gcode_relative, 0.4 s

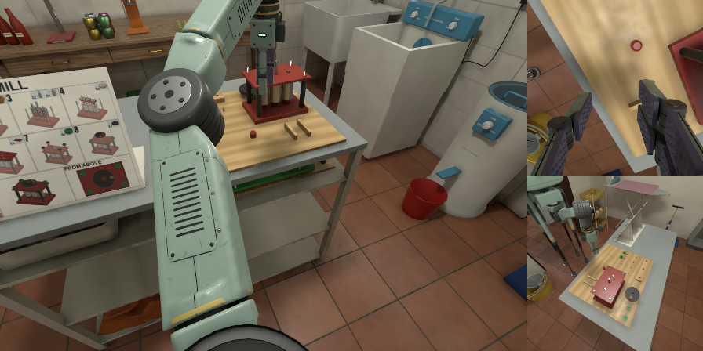R 846 -118 214, 0 0 -100, 97 -26 0, 45. Base. Head -10 45. Camera 236 -14 492, 70 -12 -70, -17 -99 0

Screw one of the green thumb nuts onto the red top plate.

M100 (base) 32.9 -16.7 0.0
